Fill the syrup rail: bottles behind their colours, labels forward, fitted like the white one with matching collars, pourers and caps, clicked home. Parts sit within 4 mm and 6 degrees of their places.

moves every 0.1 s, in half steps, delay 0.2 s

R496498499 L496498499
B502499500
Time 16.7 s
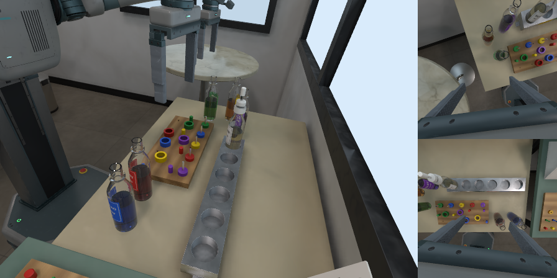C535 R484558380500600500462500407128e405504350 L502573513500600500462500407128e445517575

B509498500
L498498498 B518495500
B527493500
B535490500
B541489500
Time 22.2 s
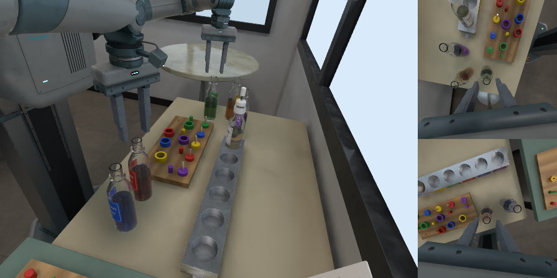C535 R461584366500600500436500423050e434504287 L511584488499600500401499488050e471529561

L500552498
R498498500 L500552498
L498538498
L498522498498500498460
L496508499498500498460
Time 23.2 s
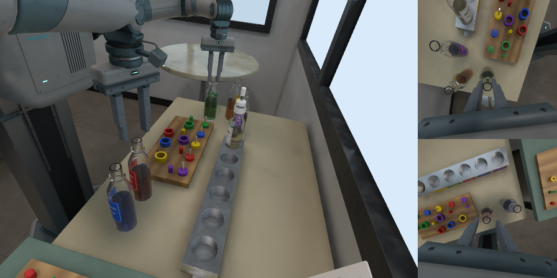C535 R461584366500600500436500423050e434504287 L511593488500600500401500488026e470532562

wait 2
L498478500
L496452497500498500500
L498410490500486500500e514470488
L498380475500470498500e528458476
L495372441500452498500e549438455
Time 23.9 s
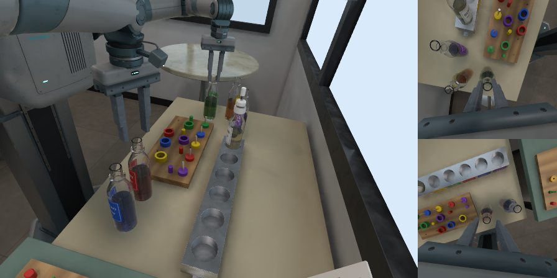C535 R461584367500600500436500423050e434504287 L511591488499600500401499487026e470531562

L492386406500436498500
L489420371500424498500
L486452350500416500500
L486476338500410500500
L485488334500406500500e591436366
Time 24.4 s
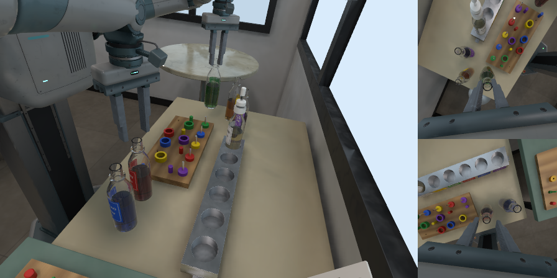C535 R461584366500600500436500423050e434504287 L511571476500600500410500457026e480521553

L485492330500402500500e584436357
L483494330500400500500e576436348
L485494330500400498500e566440342
L488494328500400498500e557444337
L494494329500400498500e547450333
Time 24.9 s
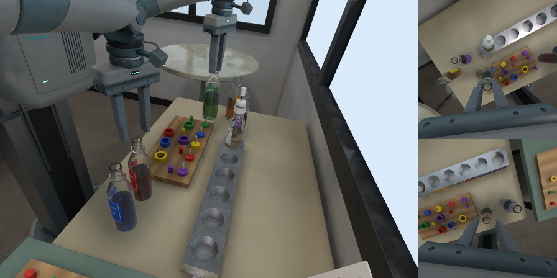C535 R461584366500600500436500423050e434504287 L510568444499600500452500412026e498508528

L505494331498402500500e536454331
L525494334498404498500
L545496339498408498500
L560506347498414498500
L568520361498422498500
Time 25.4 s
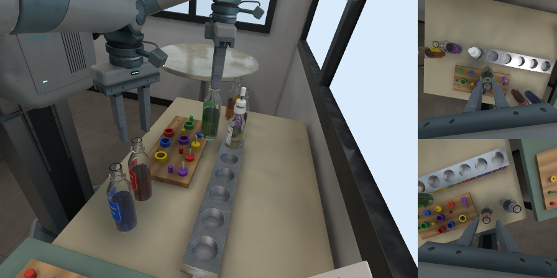C535 R461584366500600500436500423050e434503287 L510568412499600500516500401026e507498496

L559540392498436498500
L544556426498450498500e511530417
L526556461e509528451
L512546486500484500500e508524473
L505528497e506518487
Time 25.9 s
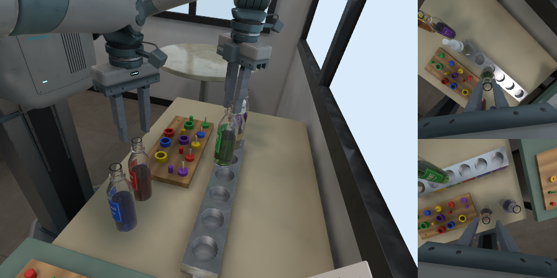C535 R461584366500600500436500423050e434503287 L521573386500600500561500421026e510498471

L500516500e503514490
L500508500e503510494
hold
hold
hold
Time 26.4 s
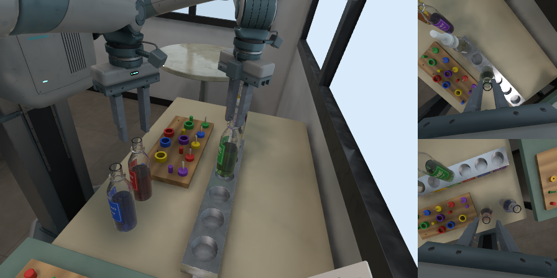C535 R461584366500600500436500423050e434503287 L523580384500600500567500426026e511501468

hold
hold
L498494502
L497494504
hold
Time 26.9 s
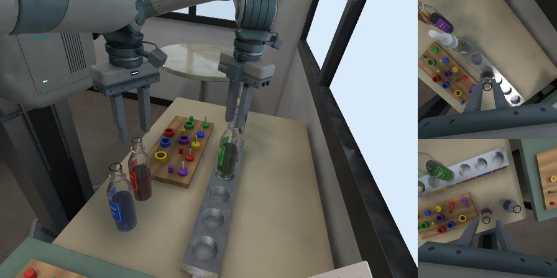C535 R461584366500600500436500423050e434503287 L523581384500600500567500426026e511501468

hold
hold
hold
R500518502 L500504502
R502538502 L500516502
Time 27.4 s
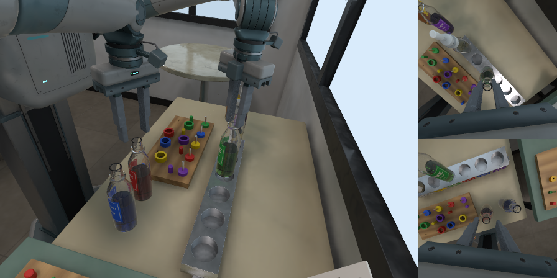C535 R461584366500600500436500423050e434503287 L523580384500600500567500426026e511501468

R502552502 L500534502
R502554502 L500548502
R500540502 L498552502
R498524502500500500460 L498546502
R498508500500500500460 L498528502
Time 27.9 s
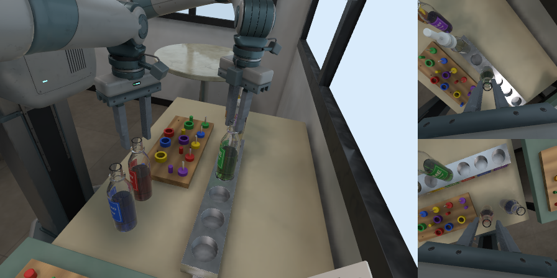C535 R462590366500600500436500423050e436508287 L524585384500600500567500426026e512504468

R496500501500500500460 L496516501500500500524
R496498499500500500490 L496504501
R496498499500500500490 L498500502
R498498500500500500490
hold
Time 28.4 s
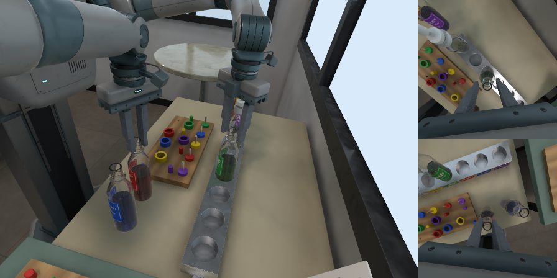C535 R462593366500600500436500423026e437510287 L524591384500600500567500425050e513508468

hold
hold
hold
hold
hold
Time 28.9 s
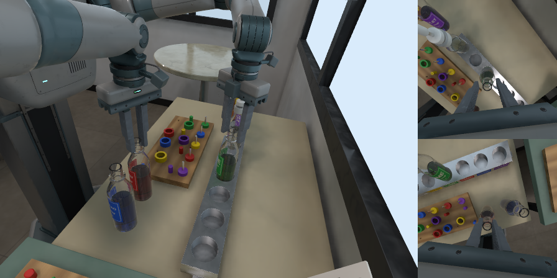C535 R462593366500600500436500423026e437510287 L524592385500600500567500425050e513508468

hold
R498498502
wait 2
R498476502 L498474500
R498452502e490468502 L499448504e492472501
R506416503500504500500e481446503 L513422522500510500500
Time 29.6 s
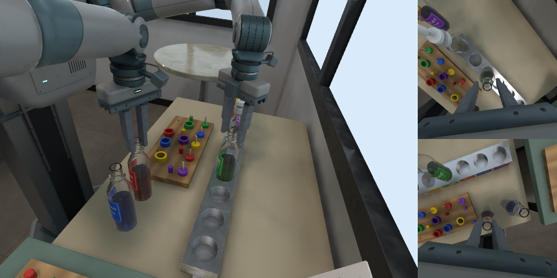C535 R462593366500600500436500423026e437510287 L524591385500600500567500425050e513508468

R516388500500508500500e478434509 L531412547500520500500
R551386500500516498500e487440516 L560426582500536500500
R589398497500526498500e504454527 L584450614500548500500
R626430495500534498500e526474540 L599472636500560500500
R649456494498538498500e543492547 L603486649500566500500
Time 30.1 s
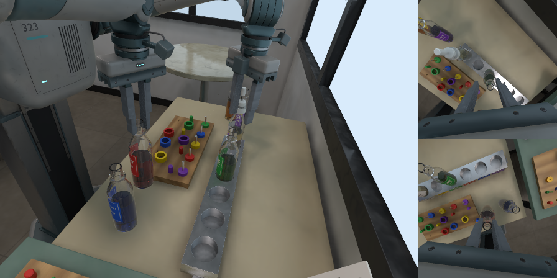C535 R466577366499600500432500427026e434501288 L529578392500600500557500418050e512502474

R659480492498542498500e554506555 L587492661500570500500
R661494490498542498500e563516562 L563494669500572500500
R661506490500542498500e567524567 L530492676500572498500
R655516489500540498500e568530571 L501492680502572498500
R633528490498532498500 L481496681502570498500
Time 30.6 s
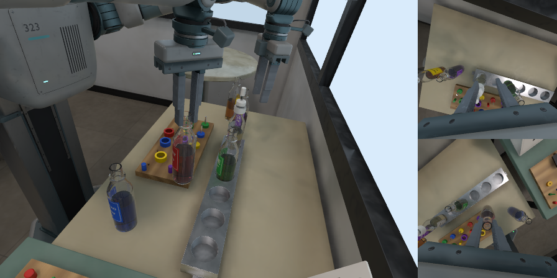C535 R495571365499600500415499447026e442499297 L547576422499600499516499401050e510506497

R602538491498524498500 L471504678502564500500
R564540493 L471520651502552500500
R531536497 L476534618502540500500
R511526496 L483540572
R501516496500502498500 L488536537502512500500e488518525
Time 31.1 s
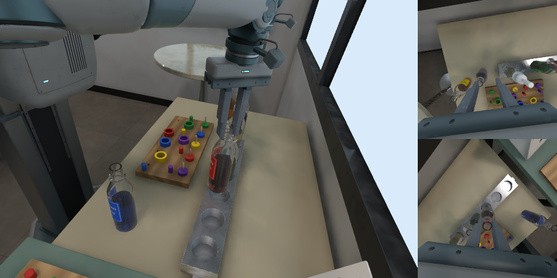C535 R518577364499600500407499463026e452504309 L544577456500600499474499403050e500512527

R498506498 L494526513
L495516503
L496508499
hold
hold
